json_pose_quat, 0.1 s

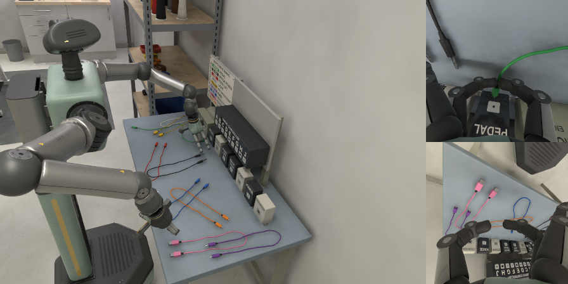R 264 -449 157, 28 26 -92, -52 85 8, 18, tips 0 -19 129, 23 100 131, 0 17 130, -23 100 131. L 617 152 30, 21 -8 -98, -3 100 -9, 0, tips 0 11 129, 23 -104 128, 0 -7 131, -23 -103 128. Base. Camera 99 -1102 1020, 36 73 -59, 92 -39 8
{"right": {"position": [0.264, -0.449, 0.157], "rotation": [0.172, -0.259, 0.946, 0.089], "gripper": 0.018, "thumb": [0.000, -0.019, 0.129], "index": [0.023, 0.100, 0.131], "middle": [0.000, 0.017, 0.130], "ring": [-0.023, 0.100, 0.131]}, "left": {"position": [0.617, 0.152, 0.030], "rotation": [0.103, -0.021, 0.994, -0.042], "gripper": 0.000, "thumb": [0.000, 0.011, 0.129], "index": [0.023, -0.104, 0.128], "middle": [0.000, -0.007, 0.131], "ring": [-0.023, -0.103, 0.128]}, "base": [0.000, 0.000, 0.000]}

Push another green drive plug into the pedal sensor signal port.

{"right": {"thumb": [0.000, -0.018, 0.129], "index": [0.023, 0.103, 0.128], "middle": [0.000, 0.017, 0.131], "ring": [-0.023, 0.103, 0.128]}, "left": {"position": [0.618, 0.152, 0.030], "thumb": [0.000, 0.004, 0.125], "index": [0.023, -0.103, 0.128], "middle": [0.000, 0.004, 0.124], "ring": [-0.023, -0.104, 0.128]}}
